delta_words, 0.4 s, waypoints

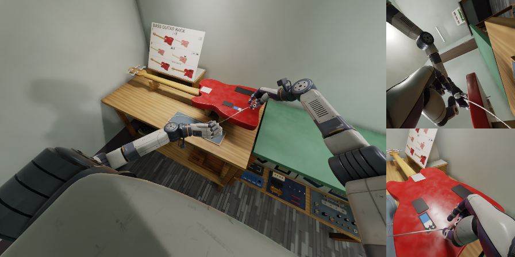R 310 470 518, -54 84 -4, -8 0 100, 8, tips 15 30 124, 15 62 125, 7 44 74, -10 40 66, -22 40 59. L 122 491 391, 77 8 64, -63 26 73, 5, tips 17 -32 106, 18 -61 108, 7 -44 74, -10 -40 66, -22 -39 59. Base. Head 26 53. Camera 1441, 0 80 60, 100 0 0

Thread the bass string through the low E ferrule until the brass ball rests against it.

R left 9 up 4 near 2 tipaway 2 ccw 7 tipright 13 close 2t500502501i500500500m500500500r500500499l500499501 L right 0 open 1t500501501i500501500m500500500r500500500l500500500 B500500500 E499500
